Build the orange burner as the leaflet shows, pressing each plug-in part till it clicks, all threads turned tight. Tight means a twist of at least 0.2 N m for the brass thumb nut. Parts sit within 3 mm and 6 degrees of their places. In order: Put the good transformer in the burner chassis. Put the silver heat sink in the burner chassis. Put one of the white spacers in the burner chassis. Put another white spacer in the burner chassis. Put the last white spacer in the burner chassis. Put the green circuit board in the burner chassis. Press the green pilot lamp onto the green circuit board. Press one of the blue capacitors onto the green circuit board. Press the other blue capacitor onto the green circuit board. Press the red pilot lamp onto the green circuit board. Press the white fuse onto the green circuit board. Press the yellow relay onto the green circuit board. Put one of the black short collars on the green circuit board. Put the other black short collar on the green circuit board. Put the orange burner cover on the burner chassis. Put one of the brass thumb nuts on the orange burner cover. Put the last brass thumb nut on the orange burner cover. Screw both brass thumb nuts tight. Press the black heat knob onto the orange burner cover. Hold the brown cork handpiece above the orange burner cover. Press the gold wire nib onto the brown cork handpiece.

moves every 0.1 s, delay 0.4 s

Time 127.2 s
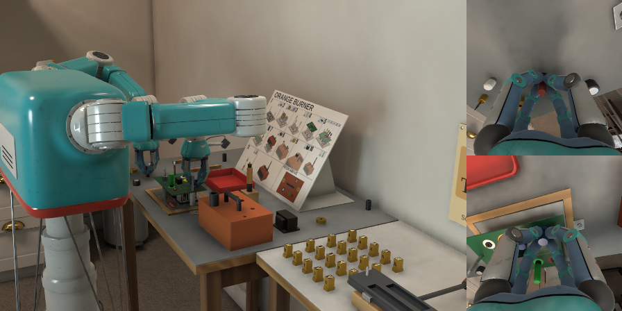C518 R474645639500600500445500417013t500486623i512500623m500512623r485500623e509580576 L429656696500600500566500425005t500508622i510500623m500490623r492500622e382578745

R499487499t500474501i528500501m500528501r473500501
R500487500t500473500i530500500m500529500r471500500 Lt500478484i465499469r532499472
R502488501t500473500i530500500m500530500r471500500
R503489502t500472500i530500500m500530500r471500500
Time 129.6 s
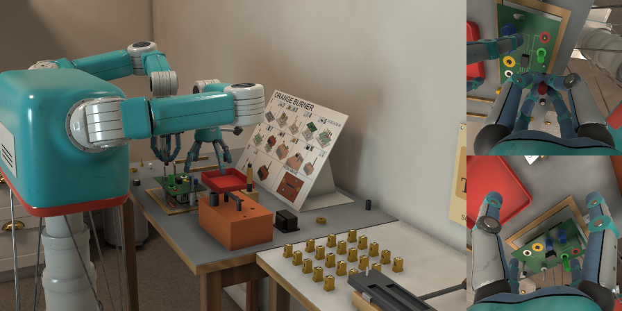C518 R483635647500600500417500445126t500427623i573500623m500573623r428500624e507575579 L456629636499600501485500401005t500508622i510500623m500490623r492500622e431567703

R500505501500505500500 L499508500t501479484i465499467m501535468r532499473
R499506500 Li465499467m501535468r532498473
R500505499 L499499499500501500500i465499467m501535467r532498473
R500503500 Li465499468m501535468r532498473
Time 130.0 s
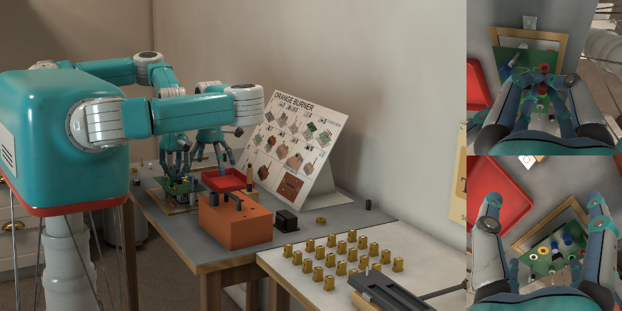C518 R484637648500600500411500455126t500427623i573500623m500573623r428500624e507575580 L460639632500600500477500403005t500508622i510500623m500490623r492500622e434573698

R499500500 Lt501479485i465499468m501535468r532498473
Lt501479485i465499468m501535468r532498473
Lt501479485i465499468m502535468r532498474
Li465498467m502535467r532498473
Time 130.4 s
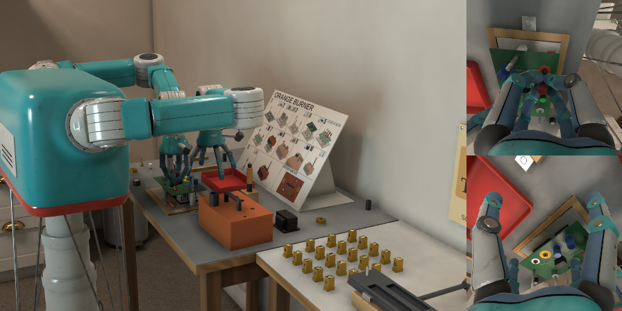C518 R485639648500600500410500456126t500427623i573500623m500573623r428500624e507577580 L460640632500600500476500403005t500508622i510500623m500490622r492500622e434574698

Li465498467m502535467r532498473
Li465498467m502535467r532498473
Li465498467m502535467r532498473
Li465498467m502535467r532498473
Li465498467m502535467r532498473
Li465498467m502535467r532498473
Li465498467m502535467r532498473
L498498499i465498467m502535467r532498473
R499506500 Li465498467m502535467r532498473
R499518500 L499499500t501479485i465498467m502535468r532498474
R498521500 Lt501479485i465498467m502535468r532498474
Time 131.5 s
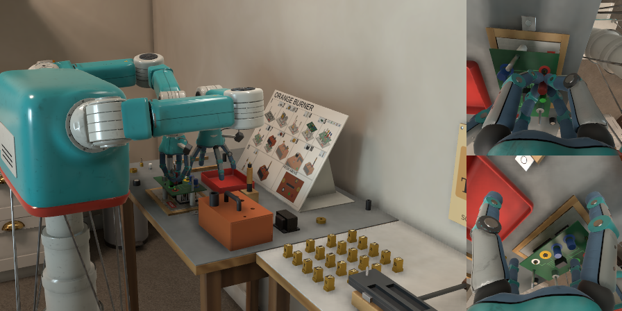C518 R484639648500600500410500456126t500427623i573500623m500573623r428500624e507577580 L460640632500600500476500403005t500508622i510500623m500490622r492500622e434574698

R499513499 Lt501479485i465498467m502535468r532498474
R499506500 Lt501479485i465498467m502535467r532498473
R499507500 Lt501479485i465498467m502535467r532498473
R499506499 Lt501479485i465498467m502535467r532498473
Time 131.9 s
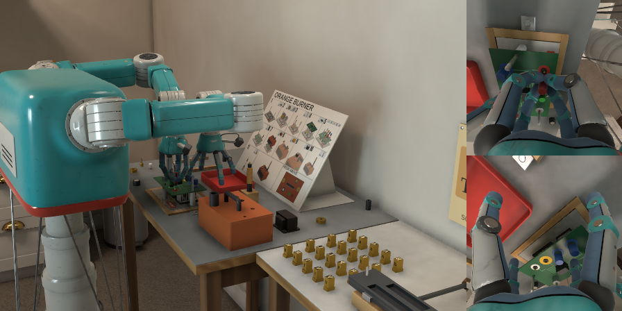C518 R484646648500600500410500456126t500427623i573500623m500573623r428500624e507581580 L460640632500600500476500403005t500508622i510500623m500490622r492500622e434574698

R499505499m500498501 Lt501479485i465498467m502535467r532498474
Rm500497502 Lt501479485i465498467m502535467r532498474
Rm500495502 Lt501479485i465498467m502535467r532498474
Rm500495503 Lt501479485i465498467m502535467r532498474
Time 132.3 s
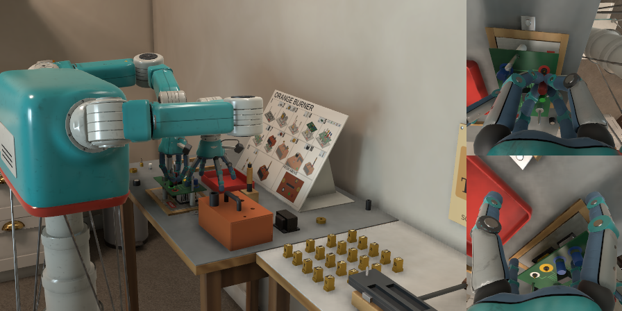C518 R484648648499600500410499456126t500427623i573500623m500576622r428500624e507582580 L460640632500600500476500403005t500508622i510500623m500490622r492500622e434573698

Rm500494503 Lt501479485i465498467m502535467r532498474
Rm500494503 Lt501479485i465498467m502535467r532498474
Rm500493503 Lt501479485i465498467m502535467r531498474
Rm500493503 Lt501479485i465498467m502535467r531498474
Rm500492503 Lt501479485i465498467m502535467r531498474
Rm500492503 Lt501479485i465498466m502535467r531498474
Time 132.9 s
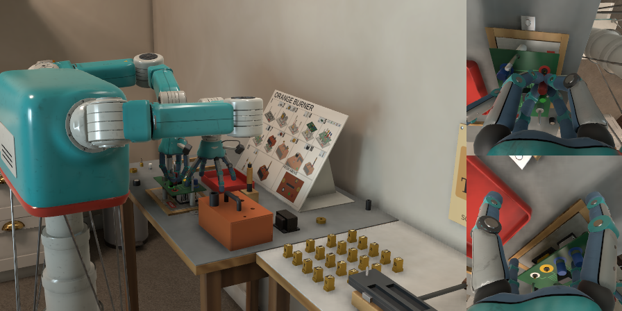C518 R484648648498600499410498456126t500427623i573500623m500575622r428500624e507582580 L459640632500600500476500403005t500508622i510500623m500490622r492500622e434574698

Rm500491503 Lt501479485i465498466m502535467r531498474
Li465498467m502535467r531498474
Rm500491503 L498499499500500497500t501479486i465498467m502535467r531498474
Rm500490504 L497501499500500495500t501479486i465498467m502535467r531498474
L498502500t501479485i465498467m502535467r531498474
L499503500501499499500t501479485i465498467m502535467r531498474
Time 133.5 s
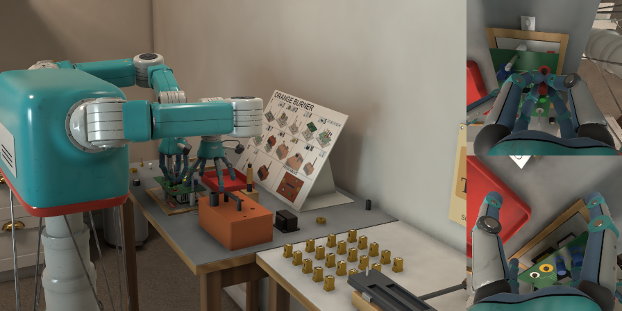C518 R484648648498600499410498455126t500427623i573500623m500575622r428500624e507582580 L459640632500600500476500403005t500508622i510500622m500490622r492500622e434574698

R499504499m500489504 L500503500t501479485i465498467m502535467r531498474
L500503500500500500500t501479485i465498467m502535467r531498474
L499504500t501479485i465498467m502535467r531498474
Rm500489504 L499504500t501479485i465498467m502535467r531498475
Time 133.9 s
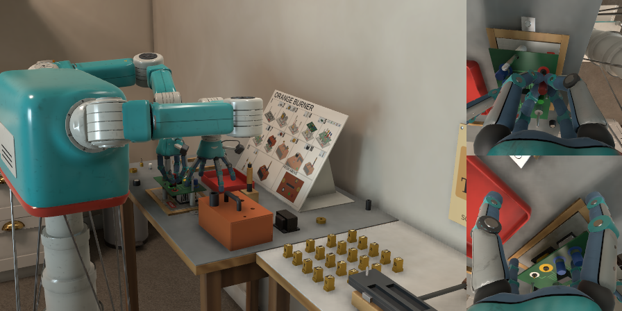C518 R484648648498600499411498455126t500427623i573500623m500575622r428500624e507582580 L459641632505600500476501403005t500508622i510500622m500490622r492500622e434573699

Rm500488504 L499504499t501479485i465498467m502535467r531498475
L499504499t501479485i465498467m502535467r531498475
L500506500t501479485i465498467m502535467r531498475
L500509500t501479485i465498467m502535467r531498475
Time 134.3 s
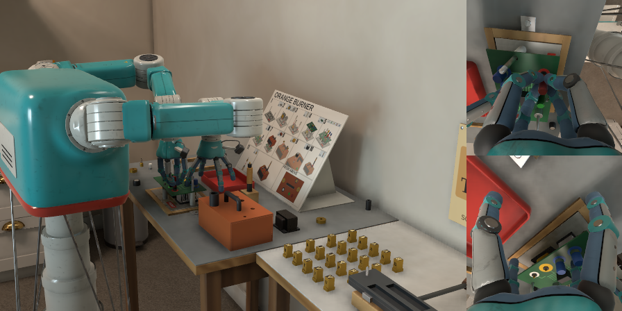C518 R484648648498600499411497455126t500427623i573500623m500574622r428500624e507582580 L459643632505600500476501403005t500508622i510500622m500490622r492500622e434575698

L499510500t501479485i465498467m502535467r531498475
Rm500488505 L499511500t500477482i466500471m500533472r534500470
hold
hold
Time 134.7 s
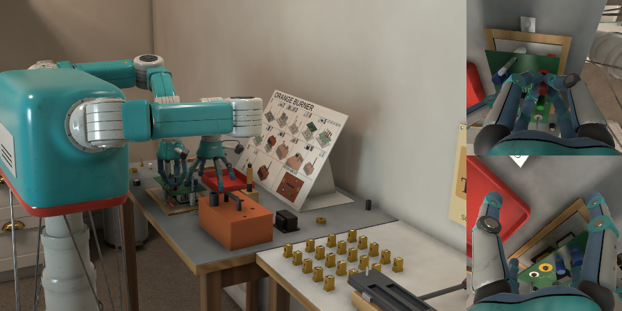C518 R484648648498600499411497455126t500427623i573500623m500573623r428500624e507582580 L459643632505600500476501403005t500508622i510500622m500490622r492500622e434575698

hold
R500498500 L499504501t500488493i480500488m500520488r519500488
R499492500 L499498500t500500501i499500500m500501500r501500500
R499493500m500490503 L499498500t500501500i501500500m500499500r499500500
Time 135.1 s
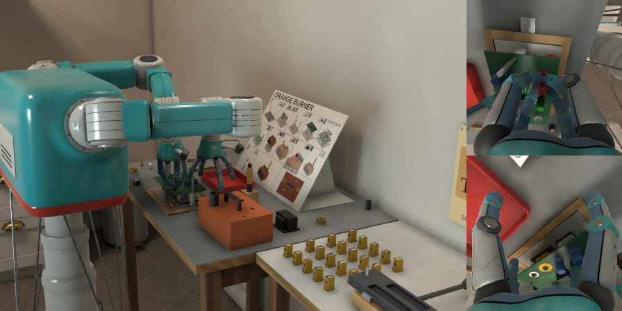C518 R484648648497600499411497455126t500427623i573500623m500573623r428500624e507582580 L459644632505600500476502403005t500508621i510500622m500489622r492500622e434575698

R499496500m500495501 L499497500t500502499i502500499m500498499r498500499
Rm500506497 L499489500t500503499i503500499m500497499r497500499
Rm500510496 L498478503t500508500i507500500m500492500r491500500
L494472515500498500500t500511501i509500500m500490501r489500501
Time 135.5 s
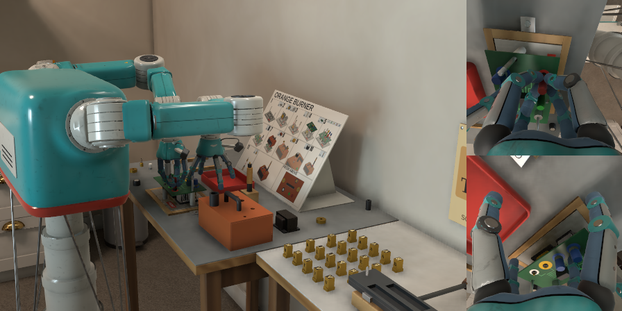C518 R484646648499600499410499455123t500427623i573500623m500563627r428500624e507581580 L459643632505600500476501403008t500510623i512500623m500488623r490500623e434575698

R499497499m500506498 L489472529500496500500m500493501
R498489497500498500500 L486480539500495501500i504500500r494500501
R495480493500494500500 L484490544500495501500
R490475484500485500500 L483497546500495501500e471494538
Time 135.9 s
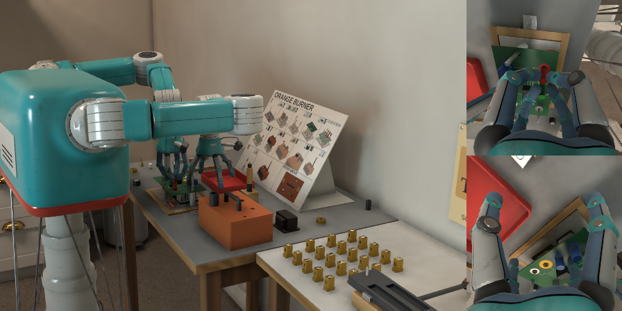C518 R484646648500600500410500456126t500427623i573500623m500570624r428500624e507581580 L458635635504600500478501403022t500517622i518500623m500482622r484500622e432570702

R485474475500476500500 L483501546500495501500e468496537
R482478470500472500500 L483503546500494501500e466502535
R481485469500471500500 L484505546500494501500
R481493470500471500500 L484508546500495501500
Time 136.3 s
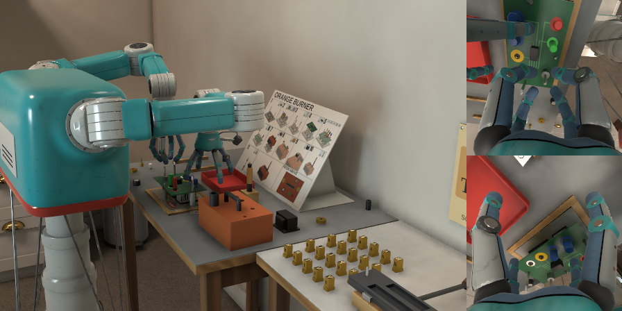C518 R482639645500600500416500446126t500427623i573500623m500573623r428500624e508577577 L451630653504600500485501401030t500522623i522500623m500478623r479500623e421566719

R482498470499471500500 L484509545500495501500
R482502470499471500500 L484510544500495500500
R482508471500472500500e502500486 L484511545501495500500
R485516476500477500500e501506491 L484512545501494501500
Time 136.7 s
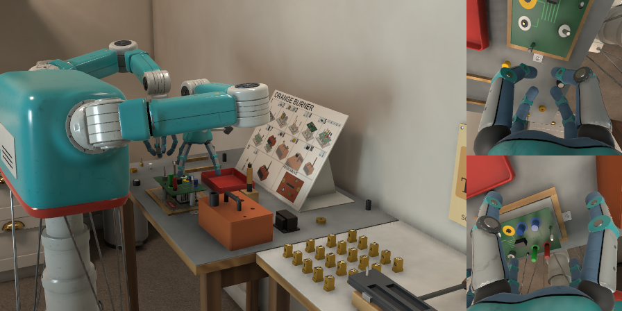C518 R474632632500600501447500415126t500427623i573500623m500573623r428500624e510573569 L444633674502600500494500400030t500522623i522500623m500478623r478500623e404568734

R489521482500484500500 L484513544500494501500
R494520490500491500500 L485515544499495501500
R498514497 L485516543500495501500
R499507500 L487516537500496500500
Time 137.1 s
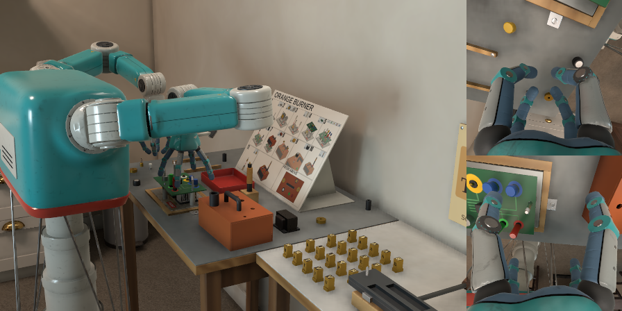C518 R467636619500600500486500401126t500427623i573500623m500573623r428500624e511574563 L436638694501600501502501400030t500522623i522500623m500478623r478500623e385569743

L490516528500497500500
L494515516500498500500e491503501
L498513506
L499507501
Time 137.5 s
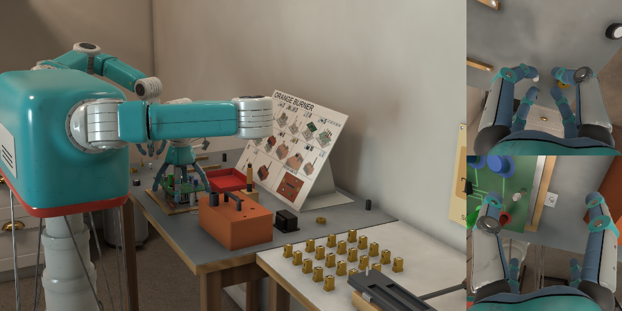C518 R465643617500600500494500400126t500427623i573500623m500573623r428500624e512579562 L429647714500600499510499400030t500522623i522500623m500478623r478500623e369572747

hold
hold
hold
R499501499 L501506499t500497500i496500500m500504500r504500500
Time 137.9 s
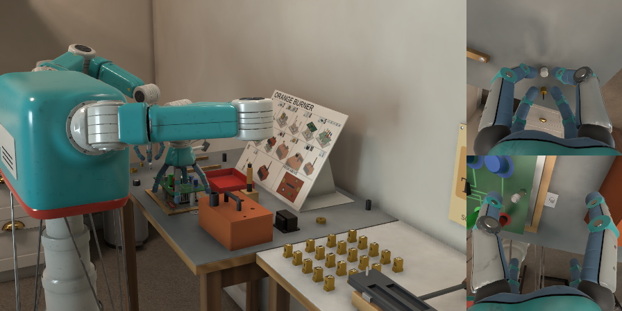C518 R465643617500600500494500400126t500427623i573500623m500573623r428500624e512579562 L428652717500600499511499401030t500522623i522500623m500478623r478500623e367573747

R498503499 L501513498t500496500m500505500r505500500
R499506499 L500513499t500496500i496500500r505500500
R499507500 L500509500t500496500i495500500m500505500r505500500
R499506500 Lt500496500i495500500m500505500r505500500
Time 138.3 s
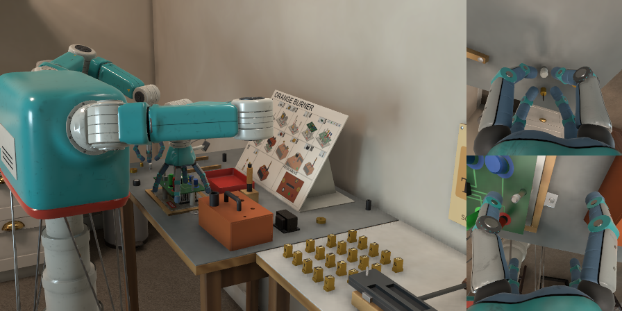C518 R465644617500600500493500400126t500427623i573500623m500573623r428500624e512579562 L428654717500600500511500401028t500521623i521500623m500480623r479500623e368574747

R499505500 L499500499t500496500m500505500r505500500
R500506500 Lt500496500i495500500m500505500r506500500
R500507499 Lt500496500i495500500m500505500r506500500
R499506499 Lt500496500i495500500m500505500r506500500
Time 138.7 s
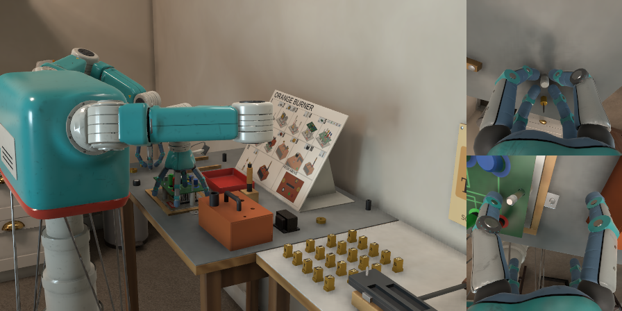C518 R465647617500600500493500400126t500427623i573500623m500573623r428500624e512581563 L429657717500600500511500401019t500516623i516500623m500484623r484500623e369576747

Rt500502501 L500498499t500496501i495500500m500506500
L504493494500499500500t500496498i492500496m500508496r509500495
Rt500503501 L508486486500498500500t500486491i477500485m500522485r523500484
Rt500503501 L514480476500498500500t500477482i467500471m500533470r534500470
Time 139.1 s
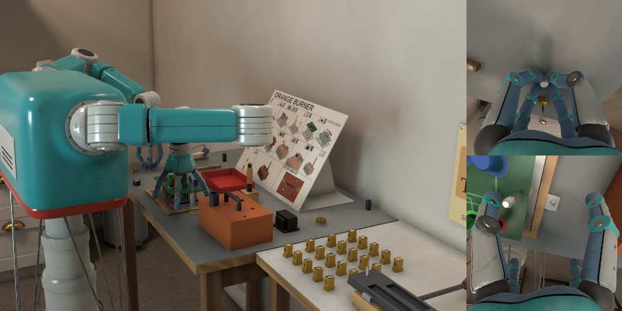C518 R465648617500600502493502400126t500425622i573500623m500573623r428500624e512583562 L428657716500600500511500401010t500512623i512500624m500489624r489500624e369576747

L519475469500497500500t500475480i465500468m500534468r535500467
Rt500504502 L521475465500497500500t500476481m500533470r534500469
L522475464500497500500i466500470m500532471e536490489
L521477464500497500500r533500470
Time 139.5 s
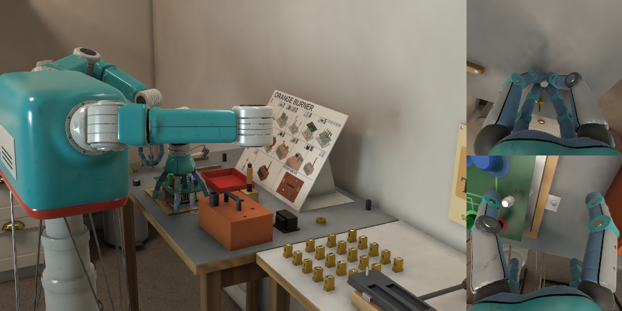C518 R465648617500600503493503400126t500426622i573500623m500573623r428500624e512583561 L432652710500600500513500401006t500511623i511500623m500492623r492500623e374575746

Rt500504502 L522478463500497500500t500477482
L522479463500497500500
Rt500505502 L522480463500496500500
L523482462500496500500
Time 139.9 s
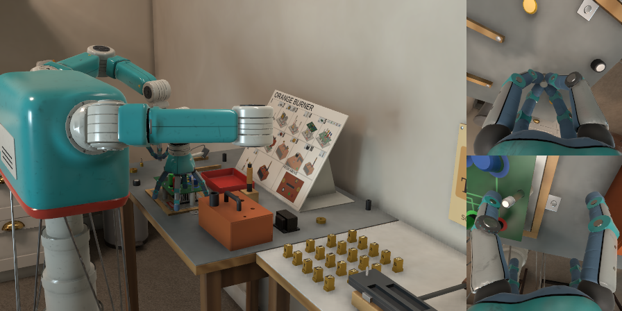C518 R465648617500600503493503400126t500426623i573500623m500573623r428500624e512583561 L442642695500600500518500402005t500510622i511500623m500492622r492500622e390572742

L523486461500497500500
R500504499t500505502 L524492460500497500500
L523500462500497500500
L516512472500497500500i465501469r533501471
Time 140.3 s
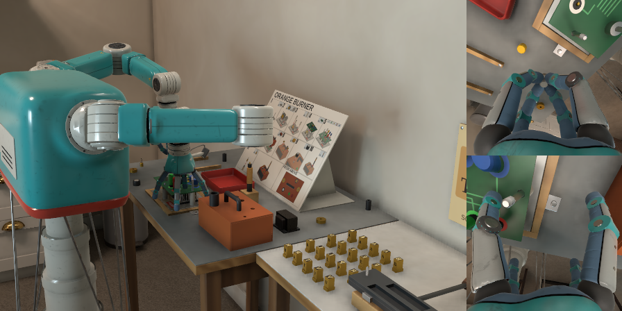C518 R465648617500600504493504400126t500426623i573500623m500573623r428500624e512583561 L454633676500600500524500403005t500510622i511500623m500492622r492500622e406569733

Rt500506502 L509521484
L504521493499500499500
L501515498
L500508500
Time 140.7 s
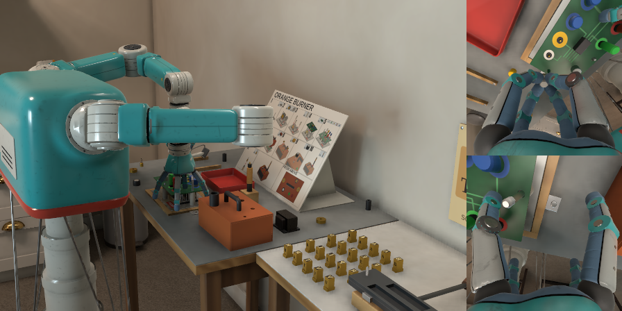C518 R465648617500600504494504400126t500426623i573500623m500573623r428500624e512583561 L462636662499600501528501404005t500510622i510500623m500492622r492500622e420570720

Rt500506502
hold
hold
hold
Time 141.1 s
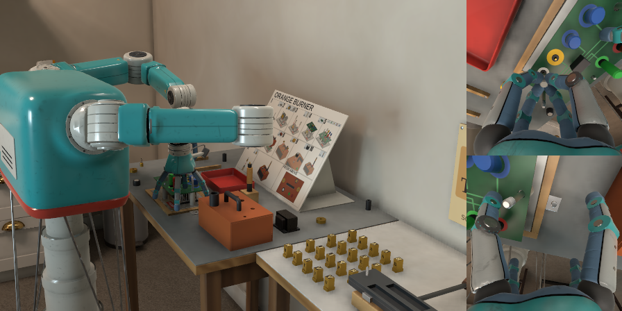C518 R465648617500600504494504400126t500427623i573500623m500573623r428500624e512583561 L463641661500600500528500404005t500510622i510500623m500492622r492500622e422575719

hold
Rt500507503
hold
Li465501468m501532472r533501471
hold
Li465501468m501532472r533501471
Li465501468m501532472r533501471
L499500501i465501468m501532472r533501471
L498500502501500499500i465501468m501532472r533501471
Rt500508503 L498500502i465501468m501532472r533501471
Li465501468m501532472r533502471
Rt500508502 L500502500i465501468m501532472r533502471
L500503500i465502468m501532472r533502472
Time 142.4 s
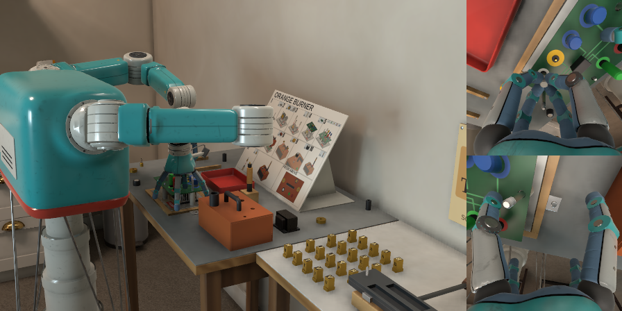C518 R465648617500600504494504400126t500427623i573500623m500573623r428500624e512583561 L463642661501600500528500404005t500510622i510500623m500492622r492500622e422575719

L499503500i465502468m501532472r533502472e500499500
L499504500i465502468m501532472r533502472
L500504499i465502468m501532472r533502472
Rt500508503 L500504499i465502468m501532472r533502472
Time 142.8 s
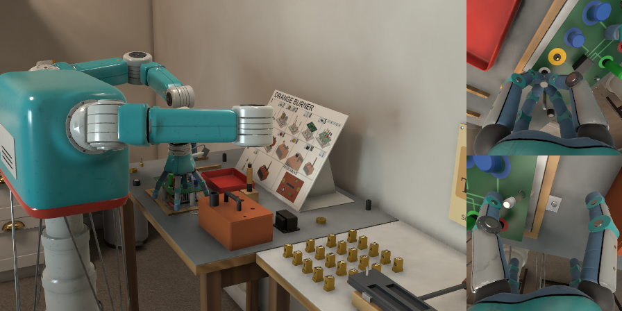C518 R465648617500600504494504400126t500427623i573500623m500573623r428500624e512583561 L463643661501600501528500404005t500510622i510500623m500492622r492500622e422576719

L500505500i465502468m501532472r533502472
L500507500i465502468m501532472r533502472
L499509500t501477483i465502468m502532472r533502471
L499510500i465502468m502532472r533502471
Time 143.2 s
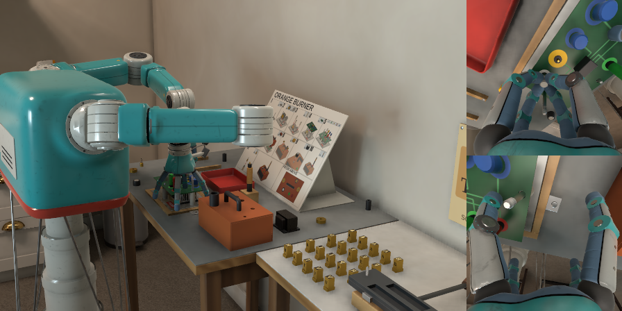C518 R465648617500600504494504400126t500427623i573500623m500573623r428500624e512583561 L463644661501600501528500404005t500510622i510500623m500492622r492500622e422576719

Rt500508504 L499510500i466500470m500533470r534500469
hold
hold
L499508500t500478484i467500472m500531472r532500472
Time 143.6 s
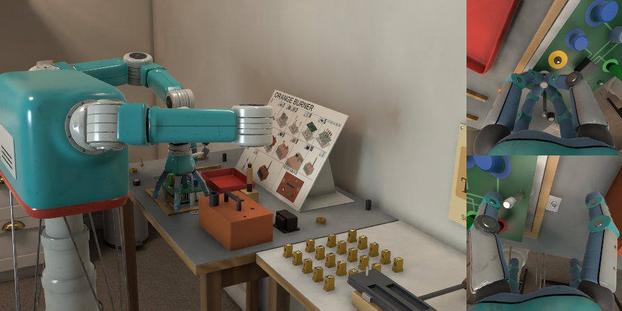C518 R465648617501600504493504400126t500427623i573500623m500573623r428500624e512583561 L463645661502600501528500404005t500510621i510500622m500492622r492500622e422576719

L499502500t500489493i482500489m500517489r518500489
L499497500t500501500i499500500m500500501r501500500
Rt500508502 L500497500t500501500i501500500m500499500r499500500
L500496500t500502500i502500500m500498500r498500500
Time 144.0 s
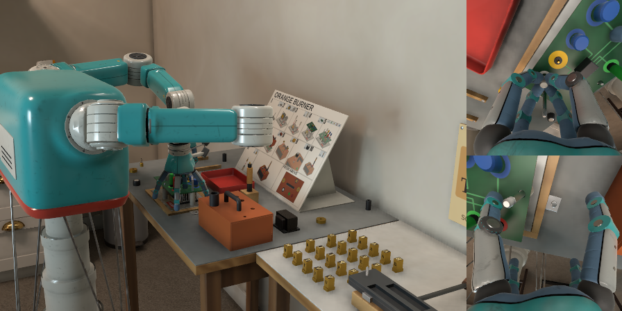C518 R465648617501600504493504400126t500427624i573500623m500573623r428500624e512583561 L463645661502600501528500404005t500510621i510500622m500492622r492500622e422576719

L500488500t500503499i503500499m500497499r497500499
L500478502t500509500i509500499m500489499r488500499
L499472513500502500500t500513501i512500500m500486500r485500500
L498473525500504501500t500509502
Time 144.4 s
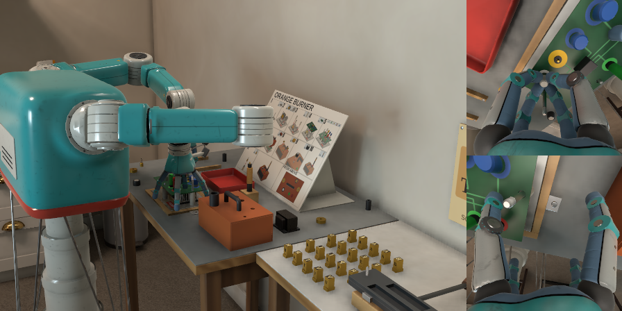C518 R465648617500600504494504400126t500427624i573500623m500573623r428500624e512583561 L463644661501600501528500404009t500513622i513500623m500490623r490500623e422575719

L497489535500506501500t500505501m500492501r493500501
L497508540500507500500
L498522539500507500500r499500500
L498528535500506501500
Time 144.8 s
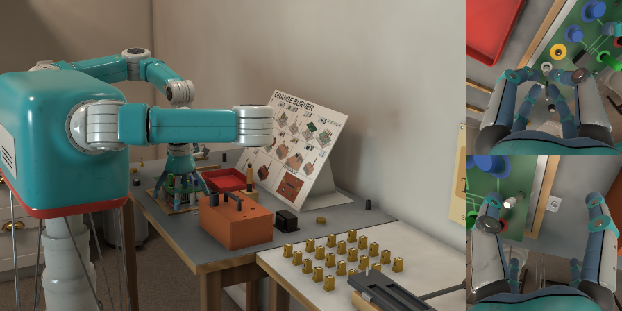C518 R465648617500600504494504400126t500427623i573500623m500573623r428500624e512583561 L462634667501600500525500403032t500524623i523500623m500479622r478500623e418570723

L498529528500505501500
L499526520500504500500
L500521510
L500515503
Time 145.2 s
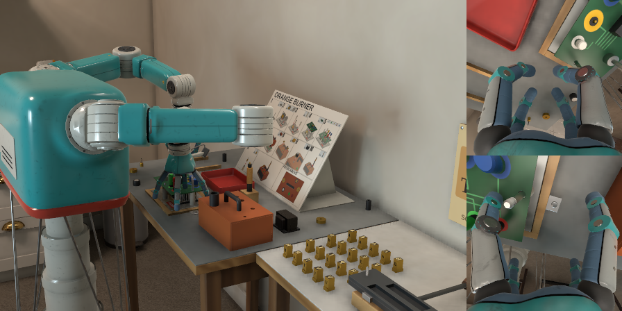C518 R465648617500600504494504400126t500427623i573500623m500573623r428500624e512583561 L461640682500600500516500401036t500525623i525500623m500475623r475500623e409574731

L500507500
hold
hold
L500507500t500496500i496500500m500504500r504500500
